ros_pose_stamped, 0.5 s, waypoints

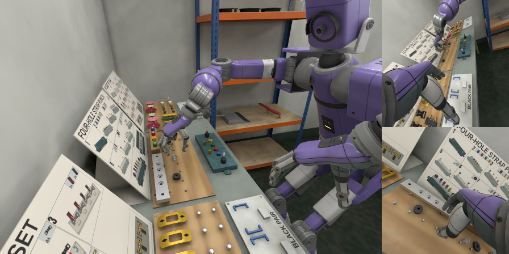R 631 -61 74, -1 0 -100, 100 2 -1, 46, tips 15 16 124, 24 77 125, 6 78 125, -10 40 66. L 411 315 186, 0 0 -100, -59 81 -1, 96, tips 15 12 123, 21 -106 124, 4 -106 125, -13 -107 122. Base. Camera 696 554 478, -18 -88 -45, -98 21 -3
right_pose: {position: {x: 0.6312, y: -0.0607, z: 0.0739}, orientation: {x: -0.700, y: -0.714, z: 0.003, w: 0.003}}
right_gripper: {position: 0.0464}
right_thumb: {thumb_x: 0.0145, thumb_y: 0.0160, thumb_z: 0.1240}
right_index: {index_x: 0.0236, index_y: 0.0772, index_z: 0.1252}
right_middle: {middle_x: 0.0061, middle_y: 0.0777, middle_z: 0.1248}
right_ring: {ring_x: -0.0099, ring_y: 0.0402, ring_z: 0.0657}
left_pose: {position: {x: 0.4113, y: 0.3147, z: 0.1857}, orientation: {x: -0.310, y: 0.951, z: -0.003, w: 0.001}}
left_gripper: {position: 0.0960}
left_thumb: {thumb_x: 0.0150, thumb_y: 0.0120, thumb_z: 0.1231}
left_index: {index_x: 0.0211, index_y: -0.1057, index_z: 0.1242}
left_middle: {middle_x: 0.0040, middle_y: -0.1062, middle_z: 0.1253}
left_ring: {ring_x: -0.0126, ring_y: -0.1069, ring_z: 0.1215}
base: {forward: 0.0000, left: 0.0000, turn_left: 0.000}

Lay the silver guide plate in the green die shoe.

right_pose: {position: {x: 0.7007, y: -0.0114, z: 0.0733}, orientation: {x: -0.700, y: -0.714, z: 0.000, w: -0.001}}
right_gripper: {position: 0.0466}
right_thumb: {thumb_x: 0.0146, thumb_y: 0.0161, thumb_z: 0.1240}
right_index: {index_x: 0.0236, index_y: 0.0776, index_z: 0.1251}
right_middle: {middle_x: 0.0060, middle_y: 0.0778, middle_z: 0.1248}
right_ring: {ring_x: -0.0099, ring_y: 0.0405, ring_z: 0.0653}
left_pose: {position: {x: 0.4113, y: 0.3148, z: 0.1856}, orientation: {x: -0.310, y: 0.951, z: -0.004, w: 0.001}}
